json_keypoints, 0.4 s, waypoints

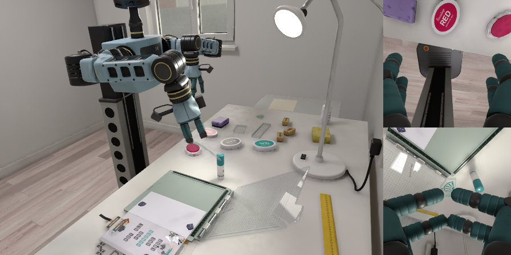R 514 -508 203, 24 13 -96, -47 88 1, 7, tips 19 -11 110, 19 12 110, -19 7 108, -19 -7 108. L 341 -69 194, 0 0 -100, 0 -100 0, 112, tips 19 66 131, 19 -66 131, -19 -66 131, -19 66 131. Camera 740 -1108 535, -34 84 -41, 94 35 -6
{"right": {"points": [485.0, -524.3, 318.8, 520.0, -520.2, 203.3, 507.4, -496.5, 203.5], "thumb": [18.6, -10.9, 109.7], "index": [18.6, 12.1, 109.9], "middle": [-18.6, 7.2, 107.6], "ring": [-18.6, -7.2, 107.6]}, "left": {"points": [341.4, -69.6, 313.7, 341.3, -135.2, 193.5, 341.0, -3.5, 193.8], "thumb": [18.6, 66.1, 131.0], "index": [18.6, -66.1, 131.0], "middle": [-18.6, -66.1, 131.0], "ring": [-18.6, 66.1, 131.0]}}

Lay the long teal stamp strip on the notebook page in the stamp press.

{"right": {"points": [474.7, -557.6, 272.2, 507.4, -567.4, 156.7, 507.4, -547.4, 156.7], "thumb": [18.6, -8.4, 108.1], "index": [18.6, 8.1, 107.0], "middle": [-18.6, 6.7, 107.0], "ring": [-18.6, -6.7, 107.0]}, "left": {"points": [341.4, -69.4, 313.6, 341.2, -135.0, 193.5, 341.1, -3.3, 193.8]}}
